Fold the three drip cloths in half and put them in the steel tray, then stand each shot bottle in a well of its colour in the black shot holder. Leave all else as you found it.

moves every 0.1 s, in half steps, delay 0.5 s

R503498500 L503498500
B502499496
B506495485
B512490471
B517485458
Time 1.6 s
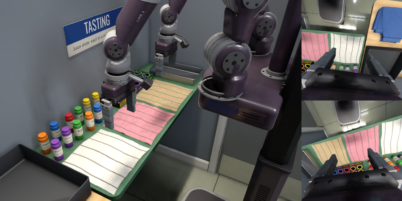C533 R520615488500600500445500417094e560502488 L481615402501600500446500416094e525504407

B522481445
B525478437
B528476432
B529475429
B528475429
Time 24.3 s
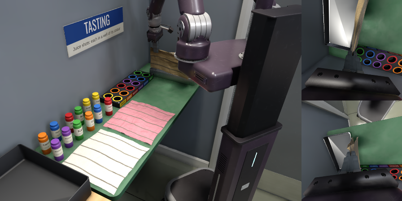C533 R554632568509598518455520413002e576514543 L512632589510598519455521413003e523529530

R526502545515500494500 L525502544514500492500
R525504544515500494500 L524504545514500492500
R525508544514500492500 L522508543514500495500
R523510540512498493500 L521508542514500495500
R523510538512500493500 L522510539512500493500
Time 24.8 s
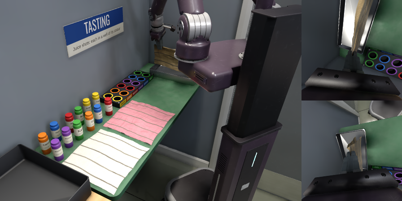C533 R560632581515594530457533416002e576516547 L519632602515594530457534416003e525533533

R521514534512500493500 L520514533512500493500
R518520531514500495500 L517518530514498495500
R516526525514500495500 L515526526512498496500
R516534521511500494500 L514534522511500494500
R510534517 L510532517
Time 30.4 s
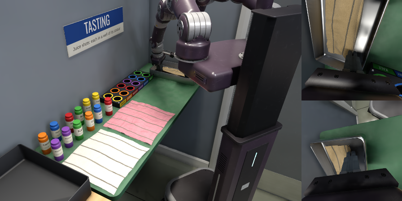C533 R561672582514595528457531415002e567550555 L519672604514595528456531416003e524565543

hold
R500494497 L500494497
R500488497498500501500 L499488496498500501500
R498480494497500502500 L498480494
R497474492497500502500 L500474493497500502500
R497466490497500502500 L497466490495500504500
R499462488494500502503 L499460488494500502503
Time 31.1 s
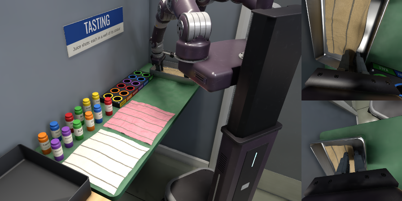C533 R561672582514595528457531415019e567550556 L519672604514595528456531416020e524565543

R498458487492500503500 L499458486492500503500
R499458486492500503507 L499458486492500503508
R502458486492500503500 L501458484492500503500
R501460484491500504504 L501458484491500504504
R498462481491500504500 L498460484491500504500
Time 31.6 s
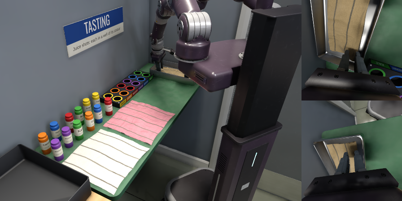C533 R560666581513596525456528415019e568544555 L519666602513596525456528415020e524559542

R496466481491500504505 L496464481491500504505
R493468478489500506500 L490466477489500506500
R491470474489502506505 L488468474488500507505
R487470470489502506500 L487470470488500507500
R485472466488500507503 L486472468488500507503
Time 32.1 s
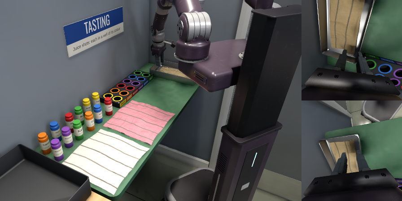C533 R559655577509598518456520413031e570532555 L518655598510598519455521413032e525548541

R486478468488500507500 L486476468488500507500
R490484473489500506500 L490482473489500506500
R492488479492500503500 L493486480492500503500
R495492486496500501500 L496492488496500501500
L498496494
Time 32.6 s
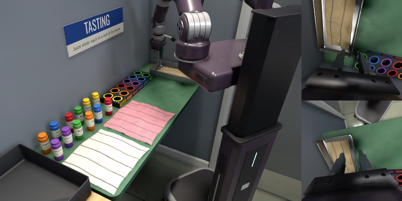C533 R556646571504600509454510412041e571523553 L515646592504600509454510412042e525539539

R500498497 L500498497498500501500
R502498499
hold
hold
hold
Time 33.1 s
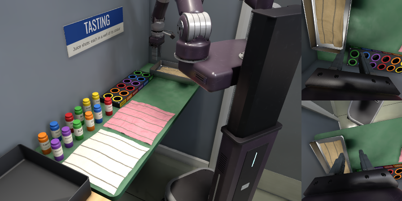C533 R553642565500600501454501411044e572519551 L512642586500600501454501411045e525535538

B498502500
B493510500
B486520500
B479530501
B474538501
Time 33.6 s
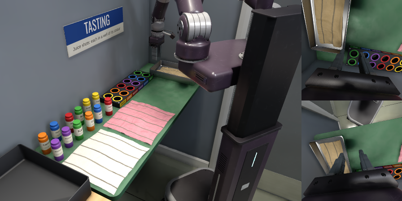C533 R553642565500600500454500411044e572519551 L512642586500600500454500411045e525536538

L496496491 B469545501
B465550501
B464551502
B465551502
B466549501
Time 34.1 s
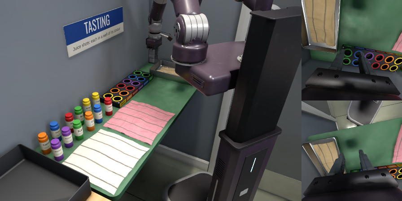C533 R548642554500600500454500411044e568519542 L507642575500600500455499411045e521535529

B469544501
B474538501
B479531501
R505500504498500501500 B485521501
B493510500
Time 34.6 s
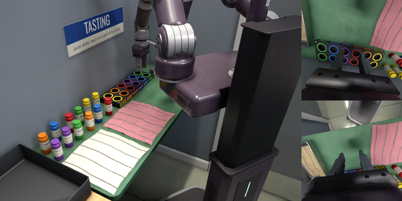C533 R531642524500600500455500411044e552519514 L490642545500600500455500411045e505535500

hold
hold
hold
hold
hold
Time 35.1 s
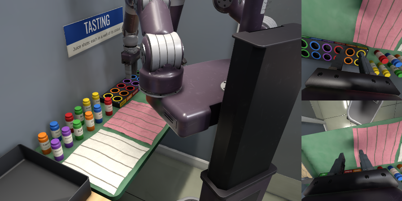C533 R521642505500600500455500411044e541519493 L479642526500600500455500411045e494536479

hold
R502498499
hold
hold
R500500497
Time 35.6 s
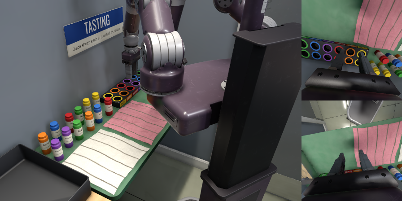C533 R521642506500600500455500411044e540519493 L480642527500600500455500411045e494536479

R499504488 L500502490
R497510480 L499510478
R493518468 L495520464
R488528454 L492528453
R486534445 L492532446
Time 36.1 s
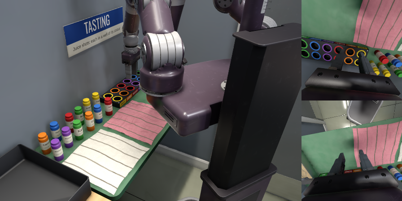C533 R521642506500600500455500411044e540519493 L480642527500600500455500411045e493536479

R485534444 L491534442
R484536442 L490536440
R484536442 L491534442500502500500
R487534442 L492534443
R487534442 L492534443
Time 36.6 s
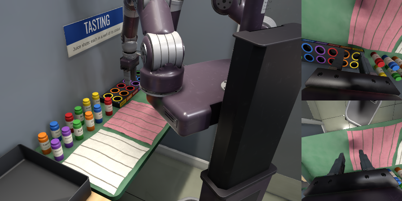C533 R519647498500600500455500411044e536522489 L478647518500600500455500411045e492535477

R486534445 L492534443
R487532450 L493530448
R490522463 L496522461
R495512476 L498512477
R497504490 L502504489
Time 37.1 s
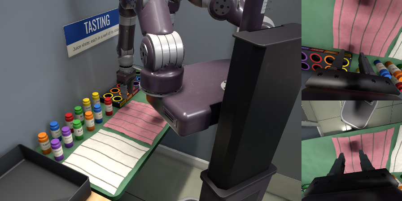C533 R514658482500600500455500411044e527531479 L475658503500600500454500411045e488538474

hold
hold
hold
hold
hold
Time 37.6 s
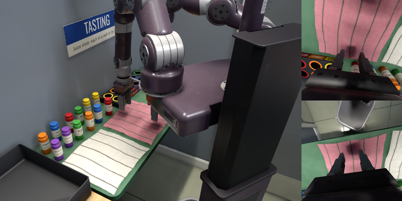C533 R511664472500600500455500411044e521538470 L473664492500600500454500411045e484541472

R501498502 L503500500
hold
L503498500
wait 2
R502502499 L502500499
R502506499 L501506502
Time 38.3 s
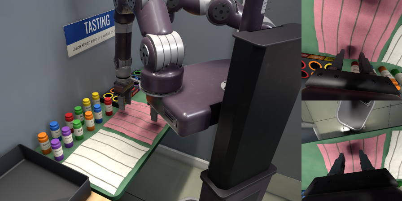C533 R511664472500600500455500411044e521539470 L474664492500600500454500411045e484541472

R503512500 L502512503
R504516499500502500500 L502516503
R504520499 L502518503
R503520500 L501520502
R503520500 L501520502
R504520499 L503520500
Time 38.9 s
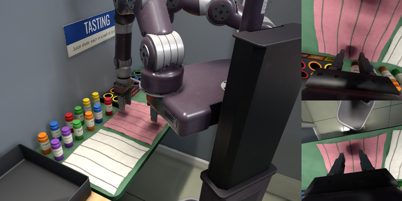C533 R511665472500600500455500411044e521539470 L473665493500600500454500411045e484542472

R502520499 L503520500
R502520499 L503520500
R502520499 L503520500
R502518499 L503518500
R503512500 L502512499
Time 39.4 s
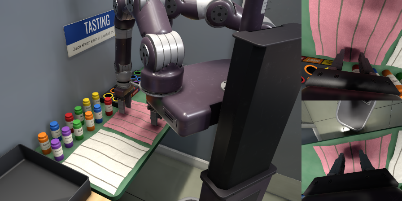C533 R511671472500600500454500411044e520545470 L473671494500600500454500411045e483547474

R503508500 L502506499
hold
L502504499
Re512506496
Re512506496
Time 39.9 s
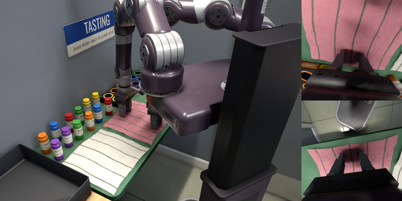C533 R511677472500600500454500411044e519551470 L473677494500600500454500411045e483553475

hold
hold
R503504500500500500493 L502504499500500500493
hold
hold
